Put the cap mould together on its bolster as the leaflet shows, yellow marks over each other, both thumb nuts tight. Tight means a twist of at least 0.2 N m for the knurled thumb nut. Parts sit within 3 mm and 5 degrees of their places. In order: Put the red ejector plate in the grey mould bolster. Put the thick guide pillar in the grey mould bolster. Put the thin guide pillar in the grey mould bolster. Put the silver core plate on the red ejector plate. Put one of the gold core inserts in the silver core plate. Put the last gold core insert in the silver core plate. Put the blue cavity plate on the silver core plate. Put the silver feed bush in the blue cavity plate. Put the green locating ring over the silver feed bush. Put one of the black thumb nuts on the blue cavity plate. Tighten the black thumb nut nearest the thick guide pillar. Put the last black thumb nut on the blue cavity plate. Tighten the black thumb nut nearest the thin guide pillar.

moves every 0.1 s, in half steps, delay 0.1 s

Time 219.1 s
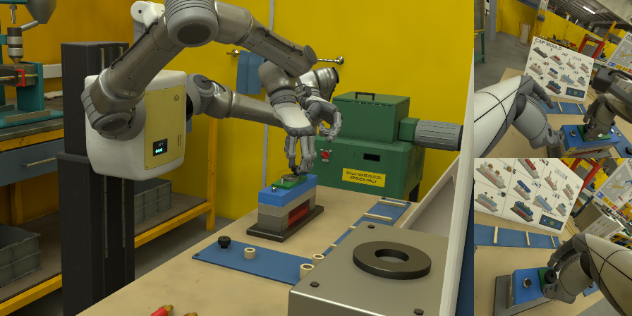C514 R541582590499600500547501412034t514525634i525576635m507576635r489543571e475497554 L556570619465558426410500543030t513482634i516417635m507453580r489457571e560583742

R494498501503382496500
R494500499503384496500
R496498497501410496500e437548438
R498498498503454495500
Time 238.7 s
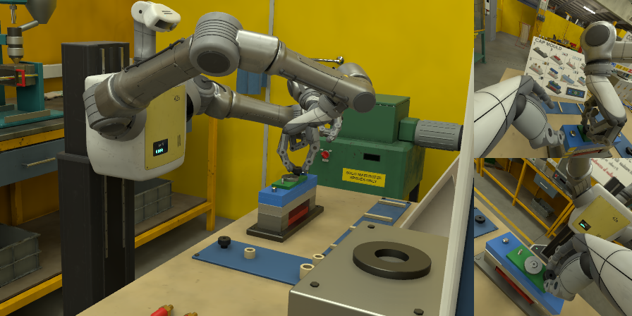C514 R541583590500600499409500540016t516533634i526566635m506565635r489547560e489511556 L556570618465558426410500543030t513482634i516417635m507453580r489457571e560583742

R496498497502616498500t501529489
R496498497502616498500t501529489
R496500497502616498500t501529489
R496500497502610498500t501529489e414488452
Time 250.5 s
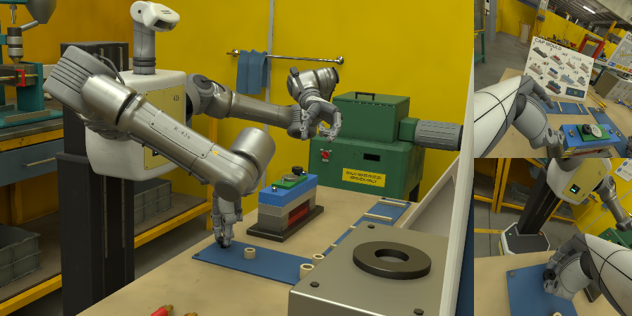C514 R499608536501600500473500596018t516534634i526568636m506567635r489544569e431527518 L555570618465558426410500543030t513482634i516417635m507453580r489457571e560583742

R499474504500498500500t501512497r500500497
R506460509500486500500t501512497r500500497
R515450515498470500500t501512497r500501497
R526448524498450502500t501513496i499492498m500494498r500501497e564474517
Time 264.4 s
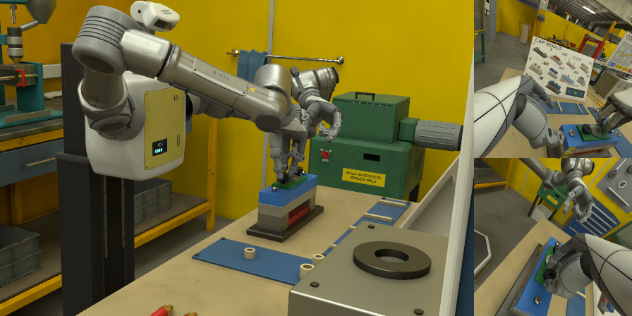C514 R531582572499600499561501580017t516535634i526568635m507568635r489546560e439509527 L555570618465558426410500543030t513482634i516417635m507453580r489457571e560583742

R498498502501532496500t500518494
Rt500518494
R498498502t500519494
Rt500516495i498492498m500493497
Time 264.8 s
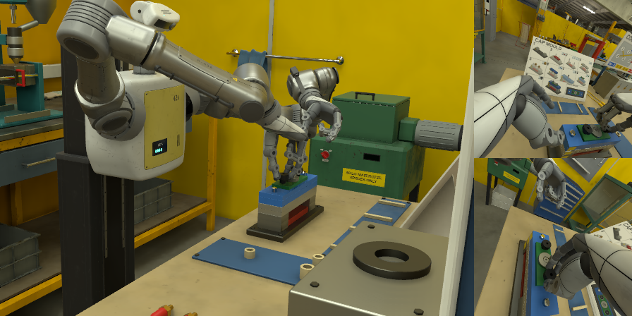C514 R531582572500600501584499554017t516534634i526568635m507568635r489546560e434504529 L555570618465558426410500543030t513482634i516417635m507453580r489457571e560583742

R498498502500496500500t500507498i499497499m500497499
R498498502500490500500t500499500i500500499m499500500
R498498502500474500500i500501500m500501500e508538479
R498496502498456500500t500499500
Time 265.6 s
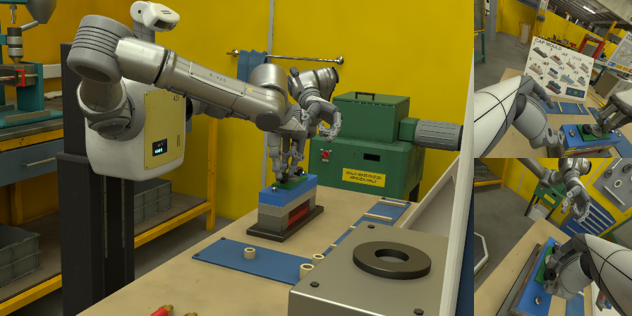C514 R531582571501600500546500589022t516532634i526571636m507571636r489546560e441515524 L555570618465558426409500543030t513482634i516417635m507453580r489457571e560583742

R499500504500386502500i500505500m500504500r500498508e610520529
R499498504500386502500i500501500r500498507
R499498504500384502500m500499500r500499505e608504551
R502500502498384502500
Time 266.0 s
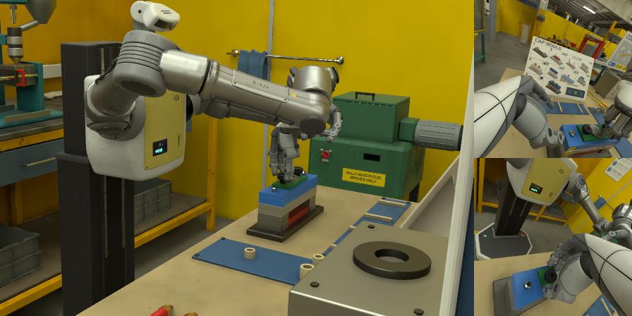C514 R531582571502600501464499593035t514526634i526577636m507577635r489544568e461520529 L555570618465558426410500543030t513482634i516417635m507453580r489457571e560583742

R501498504496386501500r500500502e588494559
R499498504496386501500
R500498502496386501500e556468563
R500498502496386499500e542434574
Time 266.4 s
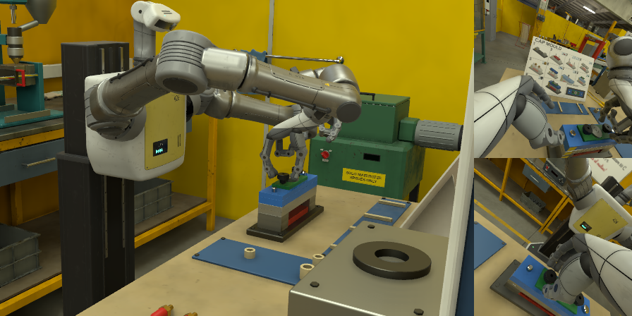C514 R531582572501600503407500536034t514525634i526576636m507576635r489544571e477519539 L556570618465558426410500543030t513482634i516417635m507453580r489457571e560583742

R497496504494384499500e525428568
R497494504494384499500e508432559
R498496500496384499500e494444540
R498496498496386499500
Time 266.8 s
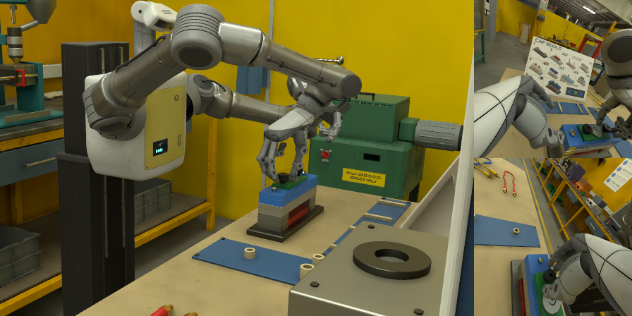C514 R531582572500600502411500454034t514525634i526576636m507576635r489544571e481506552 L555570618465558426410500543030t513482634i516417635m507453580r489457571e560583742

R498498500498386498500
R498498500498384498500e454474484
R498496500498384498500
R496496501498386498500
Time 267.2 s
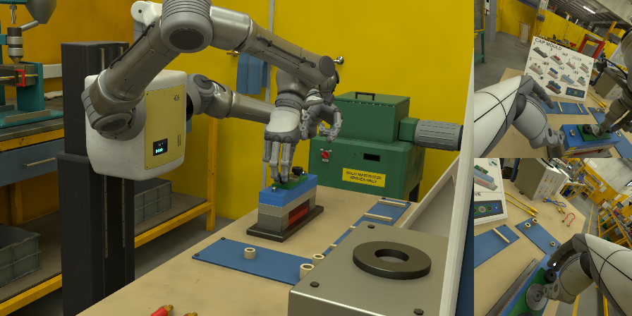C514 R531582572499600501474501403034t514525634i526576636m507576635r489544571e474498551 L556570618465558426410500543030t513482634i516417635m507453580r489457571e560583742

R496496499498386498500
R498498500501386496500
R498498500501384496500
R496496499501384496500
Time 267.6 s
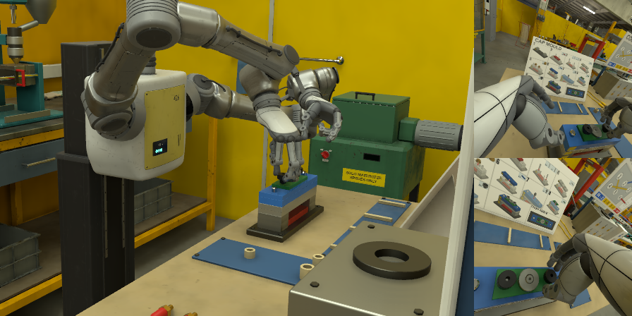C514 R531582572499600500554501416034t514525634i526576636m507576635r489544571e458499540 L556570618465558426410500543030t513482634i516417635m507453580r489457571e560583742

R494498501502390498500
R496500501502396498500e420554451
R500500500503420496500
R500498498503460495500
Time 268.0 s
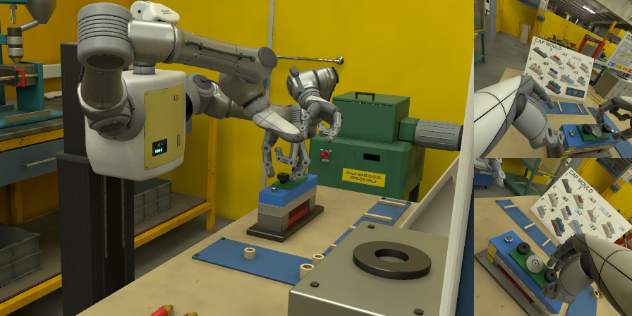C514 R530583573498600499598502481034t514525634i526576636m507576635r489544571e439509527 L555570618465558426410500543030t513482634i516417635m507453580r489457571e560583742

hold
hold
R497498504502500500500
hold
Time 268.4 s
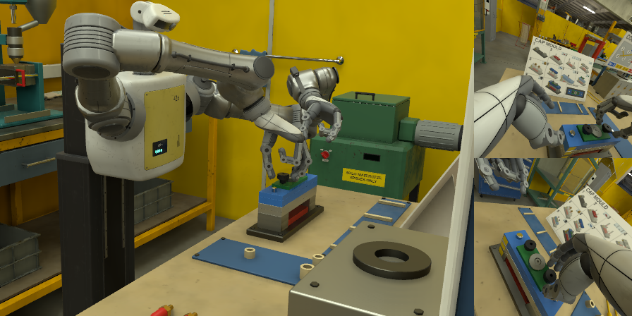C514 R531582572500600500600500499034t514525634i526576636m507576635r489544571e435512525 L555570618465558426410500543030t513482634i516417635m507453580r489457571e560583742

hold
Rt501503500i499496500m500497500
Rt501507500i499492500m500493500
Rt502510500i500490500m500490500
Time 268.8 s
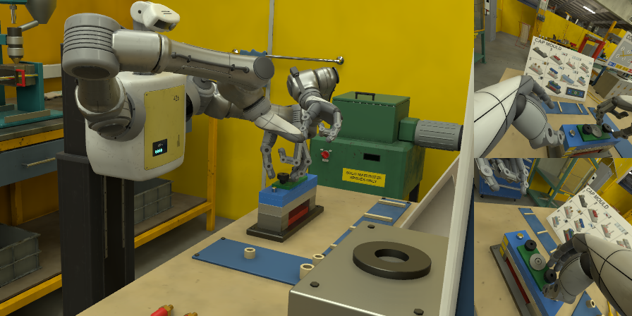C514 R531582572500600500600500499031t515527634i526574636m507575635r489544571e435512525 L555570618465558426410500543030t513482634i516417635m507453580r489457571e560583742

Rt502510500i500494500m500490500
Rt500499500i500497500m500498500
Rt500506498i499496498m500498498r500500499
Rt501514495i499493497m499494496r500500497
Rt502520494i498490497m499491496
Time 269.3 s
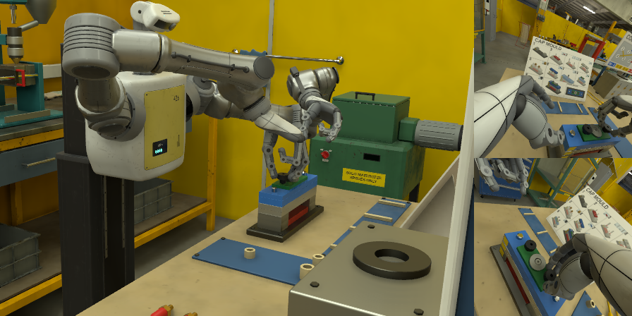C514 R531582572500600500600500499020t515531634i526568636m507569636r489544571e435512525 L555570618465558426410500543030t513482634i516417635m507453580r489457571e560583742

R498498502500514500500t502519494r500500497
R500498502500536500500t502519494i498490497m500491497r500500497
R500498502500564500500t501518494r500500497e545460530
R500498502500592502500t501518494r500500497
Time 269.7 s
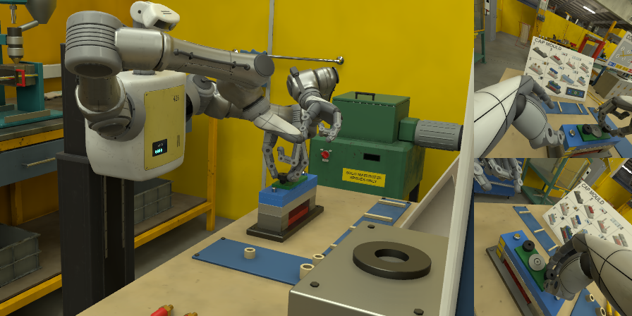C514 R531583572500600501599500487018t516533634i525567636m506568635r489544567e437511526 L555570618465558426410500543030t513482634i516417635m507453580r489457571e560583742

R502498502498608502500t501518494r500501497
R502498500498614502500t501518494r500501497e610454570
R502498500498616502500t501519494r500501497
R500498500496618501500t501519494
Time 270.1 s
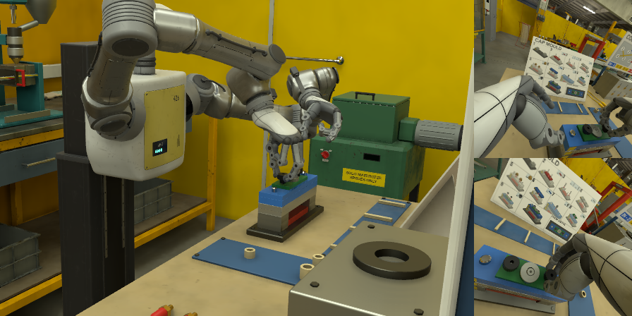C514 R531583572500600502573501431018t516533634i525566635m507567635r489544564e453501536 L555570618465558426410500543030t513482634i516417635m507453580r489457571e560583742

R500498500496618501500t501519494r500501498
R500498500498616502500t501520494e585508554
R500498500500614502500t501520494r500502499
R498498498500616502500t501520494
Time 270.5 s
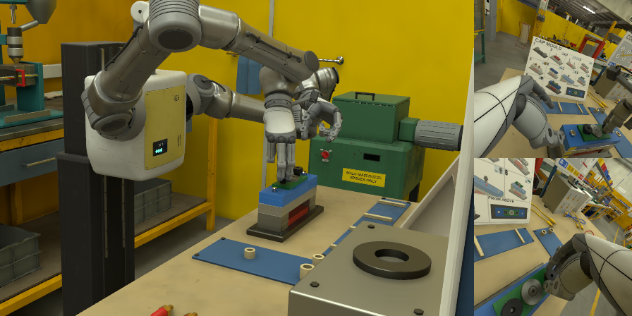C514 R531583572501600501486501401018t516533634i525566635m507567635r489546561e472499549 L556570618465558426410500543030t513482634i516417635m507453580r489457571e560583742

R498498498500616502500t501519493e548532516
R498500498500616502500t501520493
R498498498502616500500t501519493
R496498497502616500500t501519494e506532479
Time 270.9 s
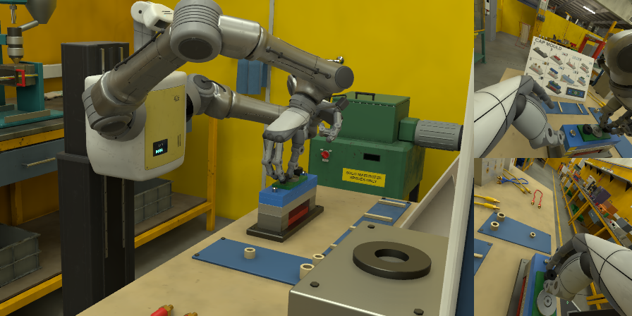C514 R531583572500600499417500445018t516533634i525566635m507568635r489547560e481505552 L556570618465558426410500543030t513482634i516417635m507453580r489457571e560583742

R496498497502616500500t501519494
R496498497500616500500t501519494
R496498497502616498500t501519494e462518457
R496498497502616498500t501519494
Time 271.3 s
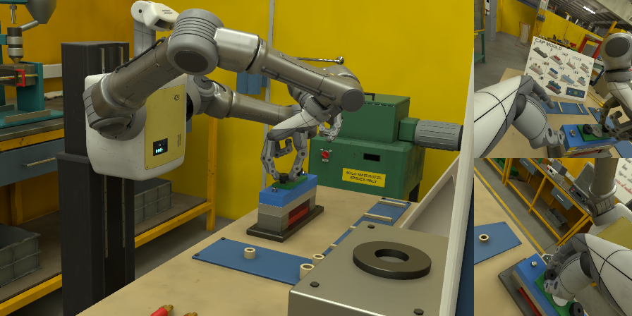C514 R531583572499600499403500525018t516533634i525567635m507568635r489547560e480510546 L556570618465558426410500543030t513482634i516417635m507453580r489457571e560583742

R496498499502616498500t501519494
R496498499502618498500t501519494
R496498499502618498500t501519494e407508444
R496498499502616498500t500519494
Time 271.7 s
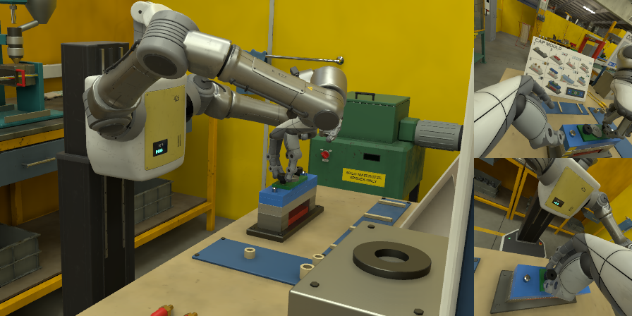C514 R531583572499600499454500589018t516533634i525567635m507568635r489547560e466511536 L556570618465558426410500543030t513482634i516417635m507453580r489457571e560583742

R496498499501616496500t500519494e398502459
R498498500501616496500t500519494e401500467
R498498500501618496500t500518494e411500477
R498498502500618498500t500518494
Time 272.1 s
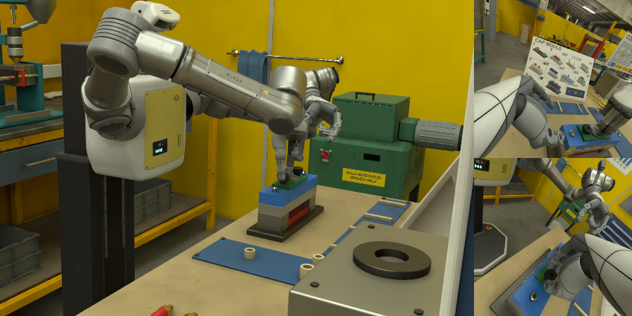C514 R531583572499600499536501593017t516533634i525567635m507568635r489547560e445510528 L555570618465558426410500543030t513482634i516417635m507453580r489457571e560583742

R498498502503592496500t500518494e456464513
R500496502503544496500t500518494
Rt500518494
R500498500500502498500t500518494
